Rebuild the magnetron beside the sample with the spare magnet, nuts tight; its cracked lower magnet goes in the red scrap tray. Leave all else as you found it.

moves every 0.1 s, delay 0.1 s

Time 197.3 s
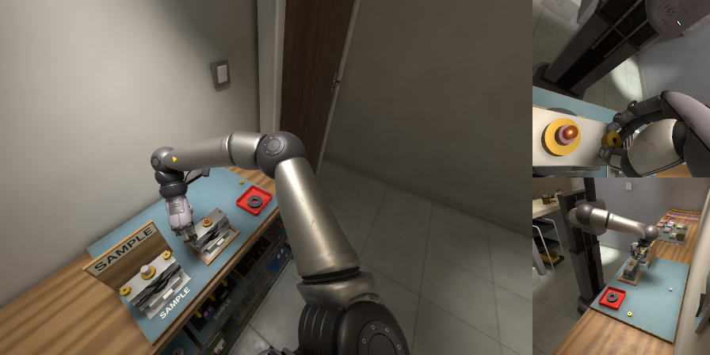C542 R451613324500600501509501400012t513527603i520552605m505552605r492536547e516553327

R500498498499569500500
R500498498499569500500
R500499498499568500500
R500499498499564501500
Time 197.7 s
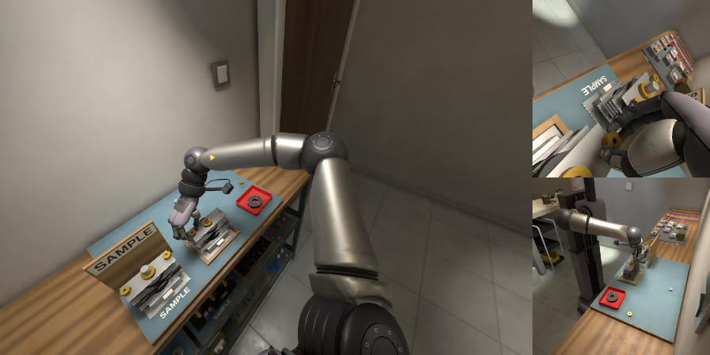C542 R451613324501600501433501426012t513527603i520551605m505552605r492536547e536550327

R499498498499556501500t501509498i499495499m500496499
R499498498499540501500t500503500i500498500m500499500
R499498499500524501500t500499500i500501500m500501500
R499499499500511500500t501498500i500503500m500502500
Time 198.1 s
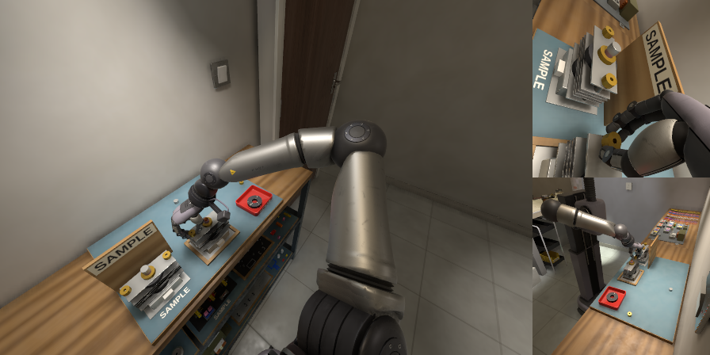C542 R451613324500600500403500475013t512527604i520551605m505552605r492536547e541543322

R500499499t501497500i500504500m500503500
hold
Ri500502500
Rt500498500i500502500m500502500r500499503
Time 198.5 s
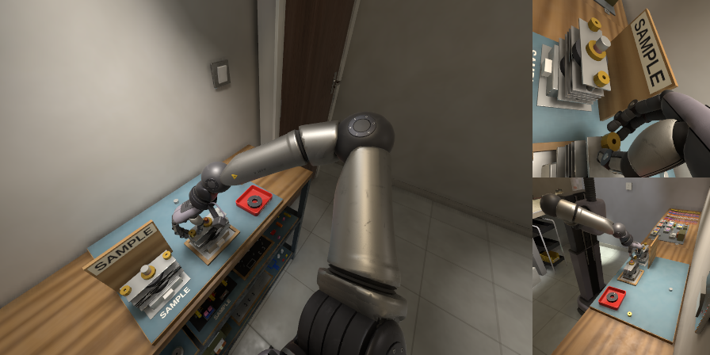C542 R451613324500600500401500484020t512523604i520555605m505556605r492536547e541539321

R499500499500497500500t500498500i500502500m500502500r500498505
R499500499500482500500t500498500i500502500r500498506
R499500499500464500500r500499505
R500500501500447500500m500501500r500500504
